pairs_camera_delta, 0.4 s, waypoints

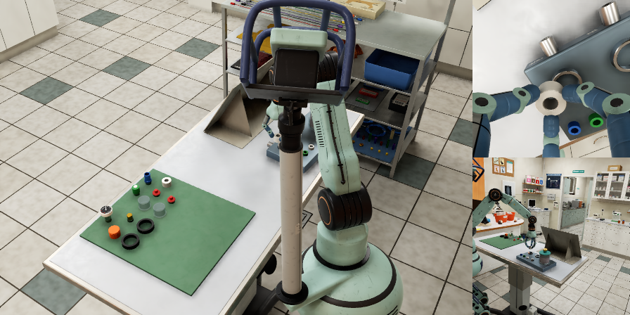R 157 -85 1845, 1 77 64, 100 5 -7, 28, tips 0 -22 146, 19 10 146, -20 11 146. Base. Camera 1225, 0 -76 -64

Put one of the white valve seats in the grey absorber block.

position x=+69 y=-41 z=+56 rotation rx=+0.5 ry=+0.4 rz=+0.3 grip=-15 thumb thumb_x=+0 thumb_y=+10 thumb_z=-4 index index_x=-13 index_y=-7 index_z=-6 middle middle_x=+12 middle_y=-7 middle_z=-6 | base forward=+0 left=+0 turn_left=+0.0
